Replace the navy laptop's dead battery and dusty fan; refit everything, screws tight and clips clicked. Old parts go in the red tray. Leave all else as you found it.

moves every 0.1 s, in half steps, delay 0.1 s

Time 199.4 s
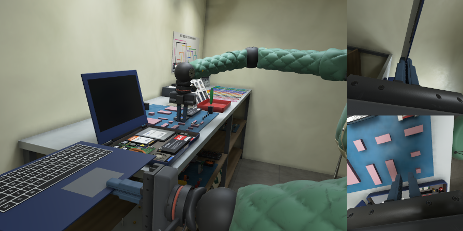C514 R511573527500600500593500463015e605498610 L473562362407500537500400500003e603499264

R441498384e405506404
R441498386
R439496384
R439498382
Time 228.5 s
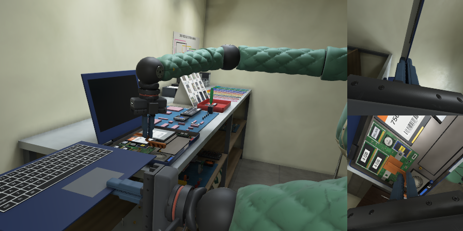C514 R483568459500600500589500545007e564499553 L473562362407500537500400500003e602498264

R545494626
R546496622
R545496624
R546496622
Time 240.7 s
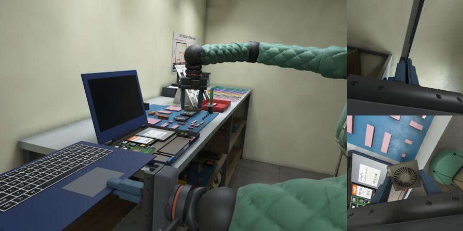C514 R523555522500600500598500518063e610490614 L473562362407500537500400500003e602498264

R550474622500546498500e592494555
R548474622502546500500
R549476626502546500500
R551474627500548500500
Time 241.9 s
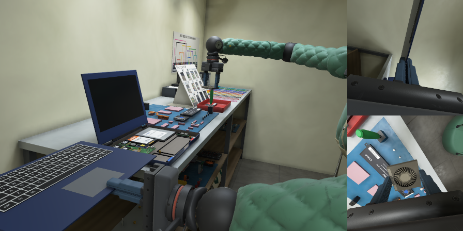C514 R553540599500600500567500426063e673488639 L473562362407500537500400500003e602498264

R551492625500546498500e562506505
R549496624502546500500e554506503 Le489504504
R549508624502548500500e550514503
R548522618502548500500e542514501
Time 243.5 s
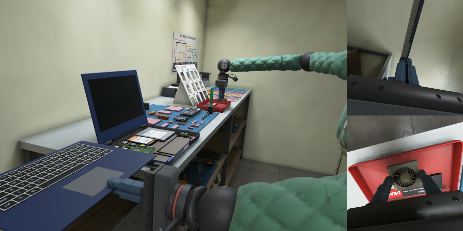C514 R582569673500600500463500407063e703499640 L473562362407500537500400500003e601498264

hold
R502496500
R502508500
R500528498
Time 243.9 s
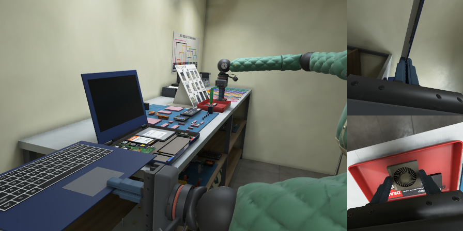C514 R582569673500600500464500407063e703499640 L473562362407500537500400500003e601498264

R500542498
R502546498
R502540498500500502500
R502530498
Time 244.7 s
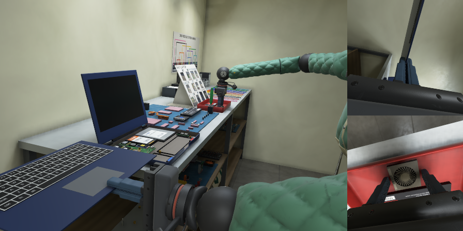C514 R581582673500600500464500407070e701501640 L473562362407500537500400500003e601498265

hold
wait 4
R500498498
hold
hold
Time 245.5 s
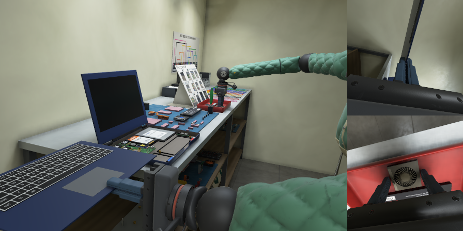C514 R581582673500600500464500407070e701501640 L473562362407500537500400500003e602498264

R502496498
hold
R502486498
R502470500
R502454500
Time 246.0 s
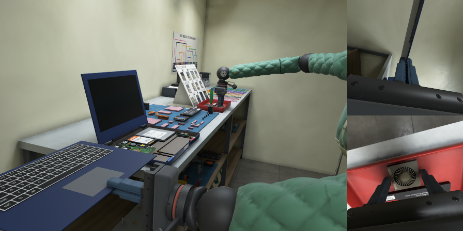C514 R581580673500600500464500407070e701501640 L473562362407500537500400500003e602498264

R502448498
R494438487500490500500
R479424468500470500500
R463416447500446500504
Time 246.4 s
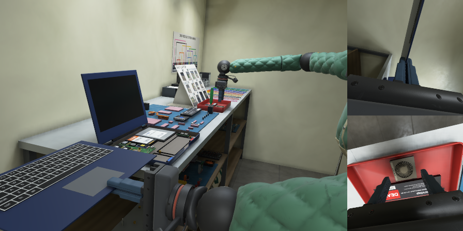C514 R580569671500600500468500405070e703500640 L473562362407500537500400500003e602498264

R452414429500428500500e455478502
R446416415500416500506e449470501
R442414413500412500500e443470500
R439418408500410500500
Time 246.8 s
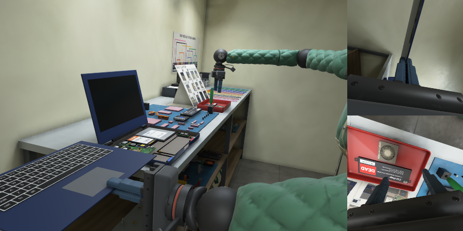C514 R570552656500600500521500402076e697495640 L473562362407500537500400500003e601498264

R437434406498412498500
R431448397498408500500
R429470394500410500500
R428486390500408500500e410484490
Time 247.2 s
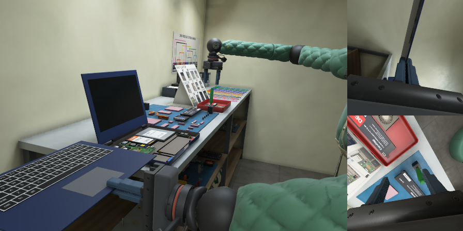C514 R556540636500600500576500435076e684491640 L473562362407500537500400500003e602499264

R428500392500410500500
R428514392498410500500
R431530397498412500500
R432546399498410500500e402510479
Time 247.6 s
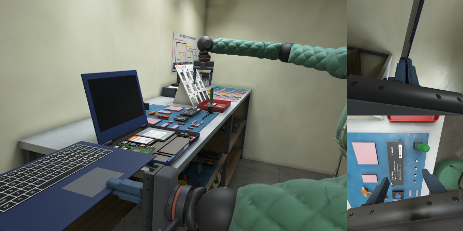C514 R540541614501600500600499494076e667489638 L473562362407500537500400500003e602499264

R436558403500412502500e403514475
R439564408500412502500e407520474
R441568408500412502500e404526469
R442562413500418502500
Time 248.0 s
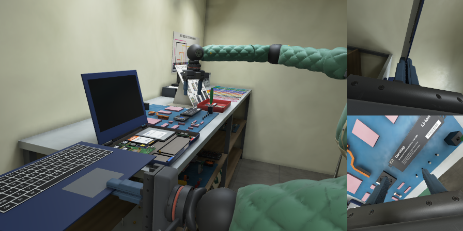C514 R526553594501600501583499555076e649491634 L473562362407500537500400500003e602499264

R446564415500422500500
R453550431500434500500
R468534452498452502500
R483520471498470502500
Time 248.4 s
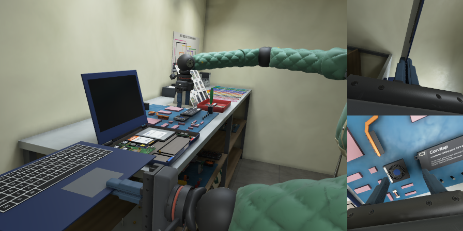C514 R516565579501600501549499587076e632496627 L473562362407500537500400500003e602498264

hold
hold
hold
hold
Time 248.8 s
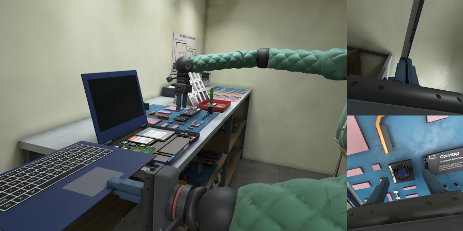C514 R513568575500600500536500593076e629498626 L473562362407500537500400500003e602498264

R506498487
R510498477
R507498481
hold
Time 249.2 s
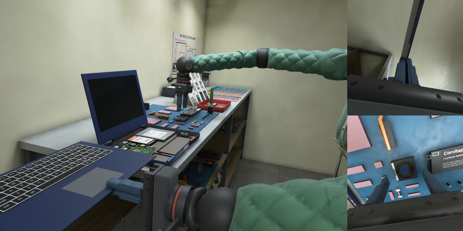C514 R514568572500600500537500593076e629498626 L473562362407500537500400500003e602498264

hold
R504498503
hold
hold
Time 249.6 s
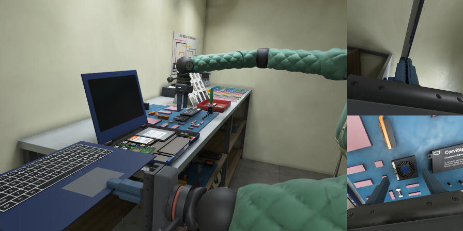C514 R514568572500600500537500593076e629498626 L473562362407500537500400500003e602498264

hold
R504498503
hold
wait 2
R502516500
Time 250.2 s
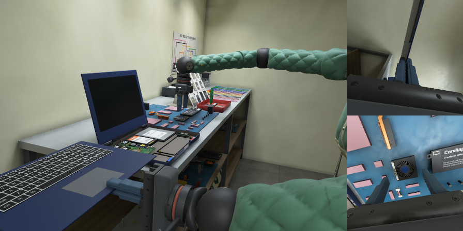C514 R514568572500600500537500593076e629498626 L473562362407500537500400500003e602498264

R502534500
R504542501
R504536501
R502528500
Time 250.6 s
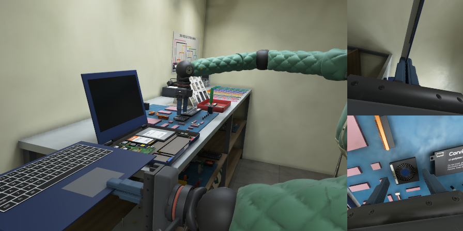C514 R514574572500600500537500593076e628501625 L473562362407500537500400500003e602498264

R502522500e483510491
R502512500
hold
hold
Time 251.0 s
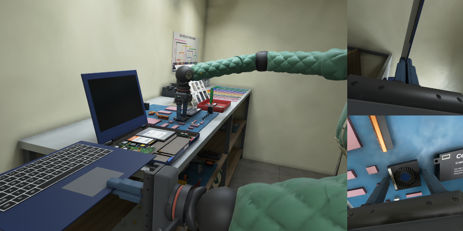C514 R514579572500600500537500593076e628502625 L473562362407500537500400500003e602497264

R504496503500500500460
R504496503500500500460
R504496501500500500460
R502496500
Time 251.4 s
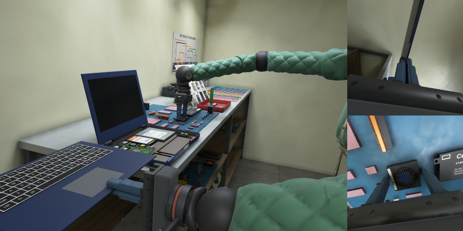C514 R515579572500600500537500593076e628502625 L473562362407500537500400500003e602498264

R502498500500500500490
R502498500500500500490
R502498500500500500490
hold
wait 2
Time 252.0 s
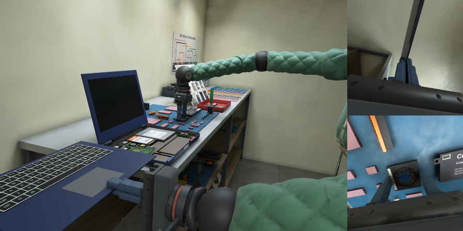C514 R514579572500600500537500593063e628502625 L473562362407500537500400500003e602497264

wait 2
R504478503
R502462498
R498452475
R494460444
R487474410
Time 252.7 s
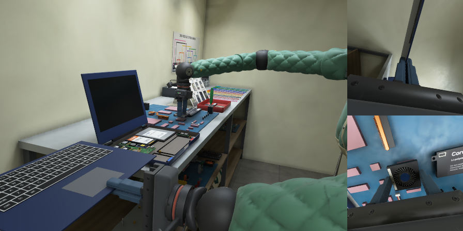C514 R514574570500600500537500593063e627500625 L473562362407500537500400500003e602497264

R483490387e428496457 Le489508504
R481498377e418498447
R481496377e420504445
R483496377e421506442
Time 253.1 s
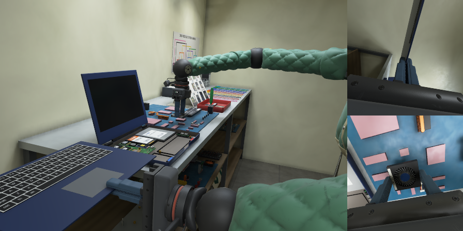C514 R510571549500600500537499593063e615498618 L473562362407500537500400500003e602498264

R483498377e422506438
R483498377e417506429
R481496375
R481494375
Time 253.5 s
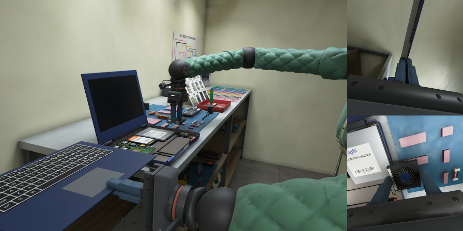C514 R506571523501600500537500593063e600499606 L473562362407500537500400500003e602498264

R484498373
R483498375500500502500
R483496377
R481496379e432506403
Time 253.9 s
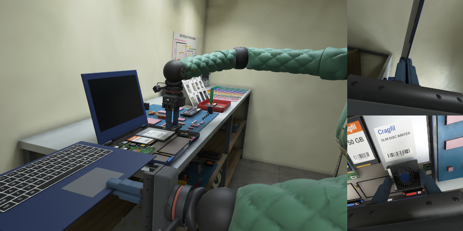C514 R502571496500600500537499593063e585500590 L473562362407500537500400500003e602498264

R481496375e432506399
R481496375e437508394
R483494377
R485498386
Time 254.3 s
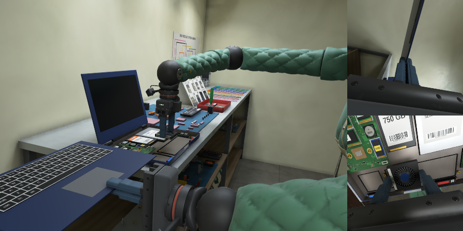C514 R497570471500600500537499593063e573499572 L473562362407500537500400500003e602497264

R485496400
R489496421
R494496450
R498496477
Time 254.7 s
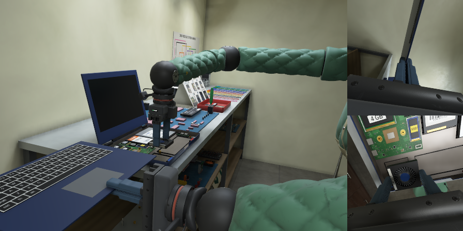C514 R494571449500600501537499593063e564501554 L473562362407500537500400500003e602498264

hold
hold
hold
R504512499
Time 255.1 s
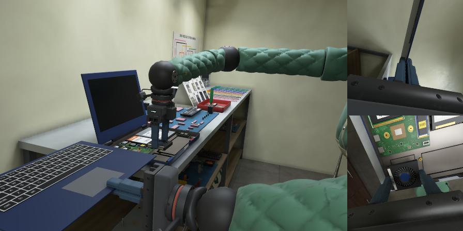C514 R493571446500600500537500593063e563501552 L473562362407500537500400500003e602498264

R504528499
R504538501
R502536502
R502528502
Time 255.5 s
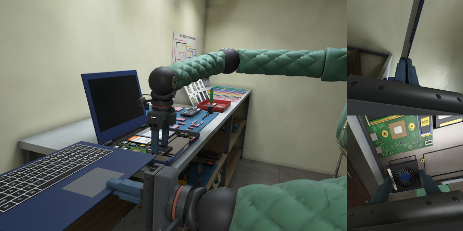C514 R493576446500600500537500593063e563504551 L473562362407500537500400500003e602498264

R504520501
R502510500
hold
R502500500
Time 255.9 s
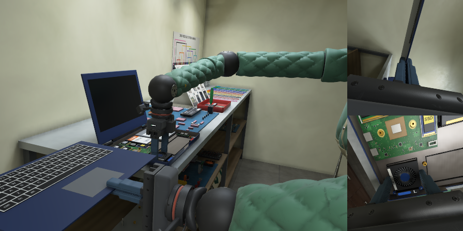C514 R493581446500600500537500593063e563506551 L473562362407500537500400500003e602498264

hold
R504498499
hold
hold
R506496501
